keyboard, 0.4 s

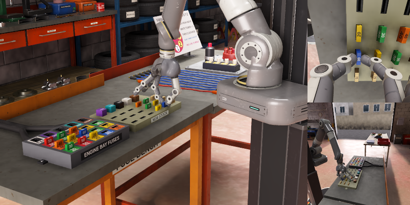R 37 536 1802, -5 100 3, -84 -6 54, 5, tips 0 -15 176, 30 124 157, 0 14 178, -30 123 158. Base. Camera 563, 0 29 96, 100 2 0

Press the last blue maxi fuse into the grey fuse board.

> r15 x5 thumb 0 5 -3 index 0 -9 7 middle 0 -7 -3 ring 0 -8 6
